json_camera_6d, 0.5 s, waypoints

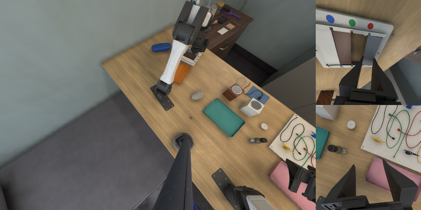R 599 252 444, 21 -4 98, 95 26 -19, 75. L 282 -412 814, 33 34 88, 54 -83 12, 27. Camera 620, 0 -38 -92
{"right": {"position": [0.599, 0.252, 0.444], "rotation": [0.249, -0.965, -0.089, 0.946, 0.262, -0.193], "gripper": 0.075}, "left": {"position": [0.282, -0.412, 0.814], "rotation": [-0.774, -0.436, 0.459, 0.540, -0.833, 0.120], "gripper": 0.027}}

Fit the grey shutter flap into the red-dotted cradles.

{"right": {"position": [0.599, 0.252, 0.444], "rotation": [0.248, -0.965, -0.089, 0.946, 0.261, -0.193], "gripper": 0.075}, "left": {"position": [0.278, -0.413, 0.805], "rotation": [-0.774, -0.436, 0.459, 0.541, -0.832, 0.123], "gripper": 0.042}}
